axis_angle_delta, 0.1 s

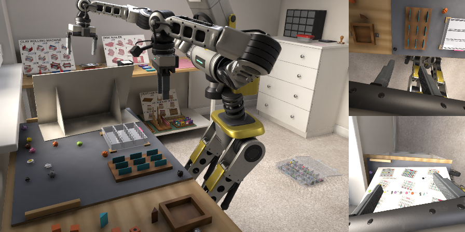R 586 -317 317, 15 0 -99, -88 -45 -13, 110. L 324 282 283, 0 0 -100, 2 -100 0, 53. Base. Camera 501 1127 551, -23 -90 -37, -97 24 1

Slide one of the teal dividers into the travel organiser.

right position: 0.0 0.0 0.0
left position: 3.3 -1.5 -4.6; rotation: 0.00 0.00 1.00 2.5; gripper: 2.4
